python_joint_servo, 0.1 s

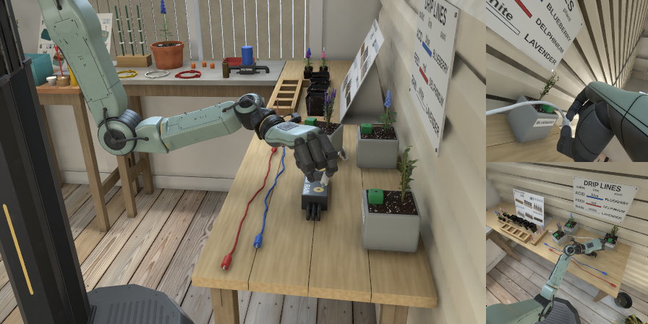R joints 13 7 98 -63 -56 67, 629 -304 919, 35 -55 -76, 28 -71 64, 3, tips 22 39 129, 24 69 131, 8 54 76, -14 52 67. Torso joints 640. Base. Camera 384 -1158 1385, 7 90 -43, 99 -10 -5
arm.servo_j([0.234, 0.127, 1.719, -1.092, -0.981, 1.166])
arm.gripper.move(0.003)
arm.move_thumb(0.022, 0.039, 0.129)
arm.move_index(0.024, 0.069, 0.131)
arm.move_middle(0.008, 0.054, 0.076)
arm.move_ring(-0.014, 0.052, 0.067)
torso.move(0.640)
base.move(0.000, 0.000, 0.000)

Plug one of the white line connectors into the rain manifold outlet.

arm.servo_j([0.170, 0.157, 1.680, -1.160, -1.118, 1.409])
arm.gripper.move(0.000)
arm.move_thumb(0.025, 0.053, 0.123)
arm.move_index(0.026, 0.057, 0.125)
arm.move_middle(0.008, 0.053, 0.076)
